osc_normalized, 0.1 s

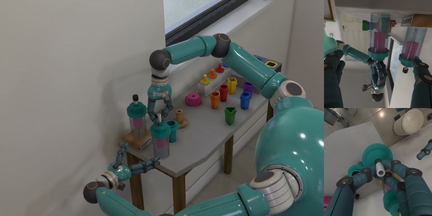R 539 -57 979, 2 10 -99, 74 67 8, 0, tips 0 -8 145, 12 13 147, -12 -1 144. L 576 66 899, -35 -94 1, 94 -35 0, 126, tips 0 76 145, 12 -74 147, -12 -74 147. Base. Camera 73 1164 1972, 28 -76 -59, -95 -32 -5

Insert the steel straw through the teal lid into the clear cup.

[0.000, 0.005, -0.016, 0.000, 0.000, 0.000, 1.00, 0.000, 0.000, 0.000, 0.000, 0.000, 0.000, 0.000, 0.000, 0.000, 0.000, 0.000, 0.000, 0.000, 0.000, 0.000, -1.00, 0.000, 0.000, 0.000, 0.000, 0.000, 0.000, 0.000, 0.000, 0.000, 0.000, 0.000, 0.000]
